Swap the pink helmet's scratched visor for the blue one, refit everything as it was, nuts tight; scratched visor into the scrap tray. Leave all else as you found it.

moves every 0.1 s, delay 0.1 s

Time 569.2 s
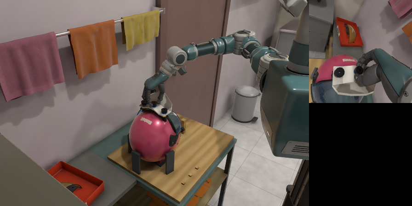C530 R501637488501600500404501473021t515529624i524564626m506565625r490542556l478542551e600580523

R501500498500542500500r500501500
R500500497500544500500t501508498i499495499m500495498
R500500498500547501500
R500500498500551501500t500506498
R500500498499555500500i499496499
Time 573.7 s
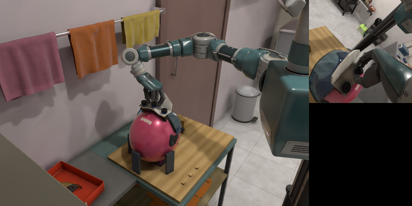C530 R501637489500600500591500459032t515524624i524570626m506571626r490540566l479540559e554579510

R500499498
hold
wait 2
R501500498t500504501i500494500m500494500
R501501498500501500500
R501501498500502500500t500505500
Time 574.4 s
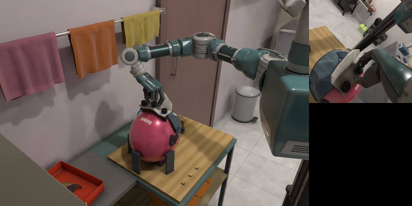C530 R500637489500600500591500459030t515524624i524569626m506569626r490540566l479540559e554579510

Rt501507498i499496499m500497498r500500499
R500500500500502500500t500502499i500498499m500498499r499500500
R500500499500506500500m500497499
R501500499500524501500t500503499i499496499
R502500499500544501500t501510498i499493499m500494498r500500498l500500498
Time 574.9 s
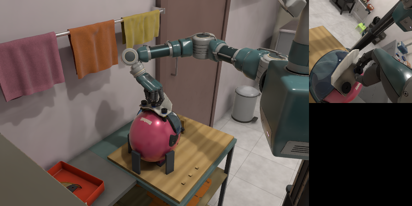C530 R500637488501600500589499455023t515529624i524566625m506567626r490540566l479540559e554579510

R503500500499555501500t502516496i498490498m500491497r501500497
R502500500499558500500t503518494i498489497m500490496l501500497
R502500499499559500500t502515495i498491497m499492497r500500497
R502500499500559500500t502511497i499493498m499494498r500500497l501501498
R502500499500559501500t501508498i499494499m500495499r500500497l500501498
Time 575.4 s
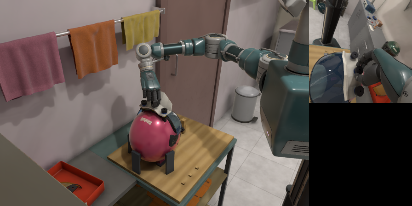C530 R501637489501600500521500402020t515531624i524565626m506565625r490540562l479540556e571582518

R502500498500558501500r500500497l500500498
R501500498499555501500t501508498i499494498m500496498l500500498
R501500498499551501500t501506498i499495498m500496498r500501498l500501498
R501500498499547501500t501505499i499496499m500497499l500501498
R501500498500543501500t501507499i499495499
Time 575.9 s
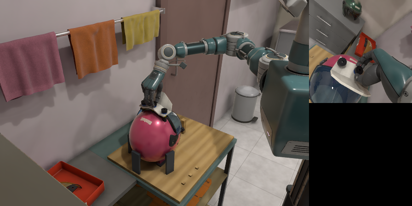C530 R501637488501600501431501428021t515530624i524565625m506565625r490540558l479541553e595581523

R501500497500541500500t501511497i499493498m500495498r499502499
R501500497500540500500t501513497i499492498m500494498
R501500497499541500500t501511497i499493498m500495498
R500500497499542500500t502510498i499494499r500501499l500501499
R500500497500545500500t502508498m500496499
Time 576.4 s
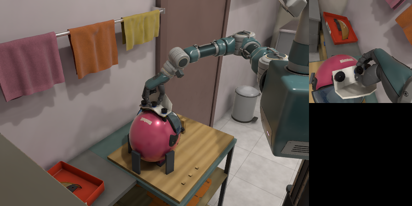C530 R501637488501600500400501493020t514530624i524565625m506565625r490542557l478541552e600581523

R499500497500548500500i499495499
R499500497500552500500t502506498m500497499
R499500498500555500500t502505499i499496499l501499501
R500500498500557499500t502504499i499497499m500498499r500499501
R500500499500558499500t502505499r500499502l501499502
